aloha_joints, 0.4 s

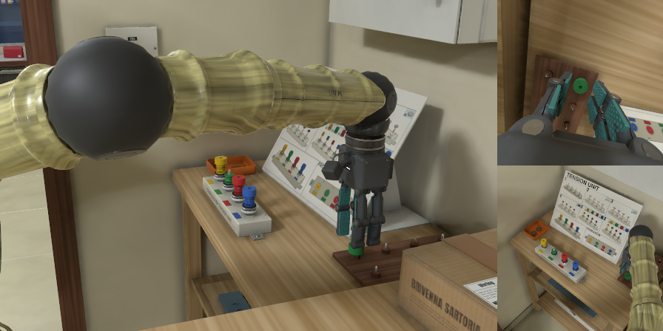R joints 111 19 67 79 -67 -79 33, 848 13 23, 0 0 -100, -37 93 0, 39. Torso joints 491. Camera 700 -866 443, -5 94 -33, 100 5 0
[1.945, 0.323, 1.173, 1.384, -1.164, -1.380, 0.569, 0.35, 0.491]

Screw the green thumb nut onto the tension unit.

[1.940, 0.323, 1.170, 1.390, -1.172, -1.371, 0.574, 0.35, 0.492]
